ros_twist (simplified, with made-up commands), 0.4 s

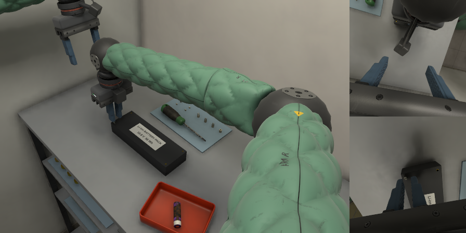R 875 20 71, 0 0 -100, 80 -59 0, 15. L 944 111 228, -12 -17 -98, -81 58 0, 74. Base. Camera 208 -236 698, 74 8 -67, 14 -99 4

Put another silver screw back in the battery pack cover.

right_twist: {linear: {x: 0.047, y: -0.212, z: 0.017}, angular: {x: 0.00, y: 0.00, z: 0.00}}
right_gripper: {position: 0.015}
left_twist: {linear: {x: 0.000, y: -0.001, z: 0.000}, angular: {x: 0.00, y: 0.00, z: 0.00}}
left_gripper: {position: 0.074}
cmd_vel: {linear: {x: 0.000, y: 0.000}, angular: {z: 0.000}}
